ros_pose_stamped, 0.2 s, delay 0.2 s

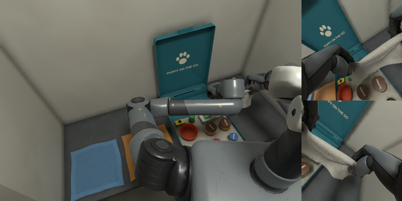R 581 -184 199, -1 1 -100, 92 40 -1, 1, tips 17 41 122, 25 59 124, 6 58 123, -14 42 57. L 512 -17 214, 3 -9 -100, -91 -41 1, 0, tips 18 -43 121, 25 -61 124, 6 -58 123, -14 -42 56. Base. Camera -96 179 930, 64 13 -76, 9 -99 -9
right_pose: {position: {x: 0.5812, y: -0.1837, z: 0.1988}, orientation: {x: -0.547, y: -0.837, z: -0.001, w: 0.007}}
right_gripper: {position: 0.0012}
right_thumb: {thumb_x: 0.0174, thumb_y: 0.0408, thumb_z: 0.1221}
right_index: {index_x: 0.0246, index_y: 0.0594, index_z: 0.1242}
right_middle: {middle_x: 0.0056, middle_y: 0.0576, middle_z: 0.1230}
right_ring: {ring_x: -0.0135, ring_y: 0.0425, ring_z: 0.0566}
left_pose: {position: {x: 0.5122, y: -0.0171, z: 0.2144}, orientation: {x: 0.838, y: -0.544, z: 0.039, w: 0.029}}
left_gripper: {position: 0.0002}
left_thumb: {thumb_x: 0.0179, thumb_y: -0.0431, thumb_z: 0.1205}
left_index: {index_x: 0.0248, index_y: -0.0615, index_z: 0.1245}
left_middle: {middle_x: 0.0056, middle_y: -0.0580, middle_z: 0.1234}
left_ring: {ring_x: -0.0135, ring_y: -0.0425, ring_z: 0.0562}
base: {forward: 0.0000, left: 0.0000, turn_left: 0.000}

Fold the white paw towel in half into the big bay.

right_pose: {position: {x: 0.5672, y: -0.1423, z: 0.1987}, orientation: {x: -0.547, y: -0.837, z: -0.003, w: 0.011}}
right_gripper: {position: 0.0000}
right_thumb: {thumb_x: 0.0192, thumb_y: 0.0584, thumb_z: 0.1148}
right_index: {index_x: 0.0236, index_y: 0.0485, index_z: 0.1201}
right_middle: {middle_x: 0.0056, middle_y: 0.0500, middle_z: 0.1196}
right_ring: {ring_x: -0.0134, ring_y: 0.0425, ring_z: 0.0565}
left_pose: {position: {x: 0.4977, y: 0.0260, z: 0.2144}, orientation: {x: 0.838, y: -0.545, z: 0.034, w: 0.024}}
left_gripper: {position: 0.0000}
left_thumb: {thumb_x: 0.0196, thumb_y: -0.0585, thumb_z: 0.1133}
left_index: {index_x: 0.0239, index_y: -0.0492, index_z: 0.1203}
left_middle: {middle_x: 0.0056, middle_y: -0.0489, middle_z: 0.1190}
left_ring: {ring_x: -0.0134, ring_y: -0.0425, ring_z: 0.0561}
